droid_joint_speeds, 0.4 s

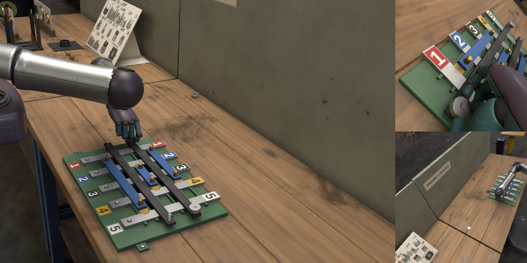R joints 31 99 75 107 62 -113 -26, 464 53 34, -1 0 -100, 23 -97 0, 19, tips 17 23 106, 17 71 108, 6 43 74, -10 40 66, -21 39 59. Torso joints 768. Base. Camera -12 -1109 702, 48 75 -45, 86 -51 5

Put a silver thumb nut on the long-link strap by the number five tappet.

[-0.25, -0.29, -0.06, -0.01, 0.19, 0.19, -0.09, 0.75, 0.000, -0.008, 0.000, -0.003, 0.007, 0.000, 0.000, 0.000, 0.000, 0.000, 0.000, 0.000, 0.000, 0.000, 0.000, -0.002, 0.000, 0.000, 0.000]
